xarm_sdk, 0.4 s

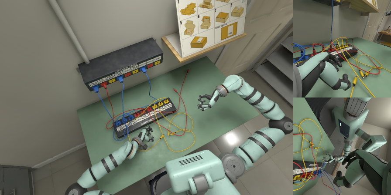R 463 -250 1076, 55 67 -50, -77 64 0, 13, tips 14 21 90, 15 57 92, 5 37 62. L 449 23 895, -29 -71 -64, -94 34 5, 15, tips 14 -20 91, 14 -59 92, 5 -37 63. Base. Camera 256 128 1806, 43 -17 -88, -43 -90 -3
right.set_servo_cartesian([463.4, -250.0, 1075.9, 179.8, 59.9, -129.8])
right.set_gripper_position(139)
right.move_thumb(14.4, 21.4, 90.4)
right.move_index(14.5, 57.3, 91.5)
right.move_middle(5.2, 37.0, 62.1)
left.set_servo_cartesian([449.2, 23.5, 895.5, 175.6, -49.9, -106.3])
left.set_gripper_position(160)
left.move_thumb(13.9, -20.1, 90.7)
left.move_index(13.9, -59.4, 91.6)
left.move_middle(5.4, -36.5, 62.5)
base.move(0.0, 0.0, 0.0)

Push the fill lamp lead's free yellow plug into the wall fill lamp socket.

right.set_servo_cartesian([463.8, -249.8, 1076.6, 179.9, 59.9, -129.7])
right.move_thumb(14.5, 21.6, 90.4)
right.move_index(14.5, 58.0, 91.5)
right.move_middle(5.2, 37.0, 62.2)
left.set_servo_cartesian([446.9, 12.3, 862.3, 180.4, -48.3, -110.9])
left.set_gripper_position(167)
left.move_thumb(14.0, -19.3, 90.0)
left.move_index(14.2, -59.6, 92.1)
left.move_middle(5.4, -36.5, 62.7)
base.move(0.1, 0.0, 0.0)
